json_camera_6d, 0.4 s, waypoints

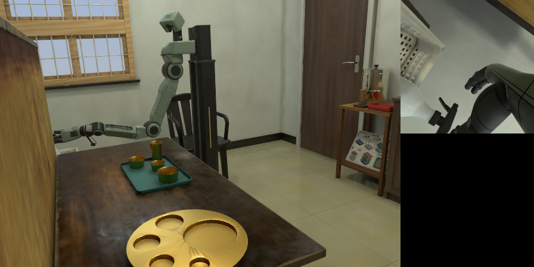R -881 24 1900, -87 1 49, -48 25 -84, 91, tips 19 1 149, 31 111 150, 8 112 150, -13 48 79. Base. Camera 1185, -5 -97 -25
{"arm": {"position": [-0.881, 0.024, 1.900], "rotation": [0.132, 0.969, 0.210, -0.477, 0.247, -0.843], "gripper": 0.091, "thumb": [0.019, 0.001, 0.149], "index": [0.031, 0.111, 0.150], "middle": [0.008, 0.112, 0.150], "ring": [-0.013, 0.048, 0.079]}, "base": [0.000, 0.000, 0.000]}

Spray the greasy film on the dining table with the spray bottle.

{"arm": {"position": [-0.888, 0.024, 1.912], "rotation": [0.116, 0.969, 0.220, -0.492, 0.249, -0.834], "gripper": 0.091, "thumb": [0.020, 0.001, 0.149], "index": [0.031, 0.111, 0.150], "middle": [0.008, 0.112, 0.150], "ring": [-0.013, 0.048, 0.080]}, "base": [0.000, 0.000, 0.000]}
